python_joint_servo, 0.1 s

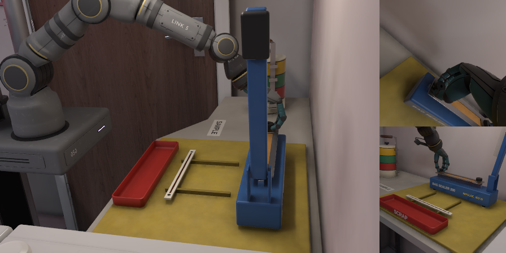R joints -6 45 4 74 -24 28 32, 654 75 113, -2 0 -100, 99 -10 -2, 16, tips 13 26 103, 19 56 105, 3 55 104. Torso joints 523. Base. Camera 716 -824 491, -26 89 -39, 97 25 -7
arm.servo_j([-0.102, 0.791, 0.070, 1.292, -0.425, 0.481, 0.560])
arm.gripper.move(0.016)
arm.move_thumb(0.013, 0.026, 0.103)
arm.move_index(0.019, 0.056, 0.105)
arm.move_middle(0.003, 0.055, 0.104)
torso.move(0.523)
base.move(0.000, 0.000, 0.000)

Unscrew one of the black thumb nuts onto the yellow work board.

arm.servo_j([0.357, 0.958, 0.663, 1.181, -0.328, 0.572, -0.382])
arm.gripper.move(0.001)
arm.move_thumb(0.018, 0.065, 0.079)
arm.move_index(0.016, 0.028, 0.091)
arm.move_middle(0.004, 0.040, 0.098)
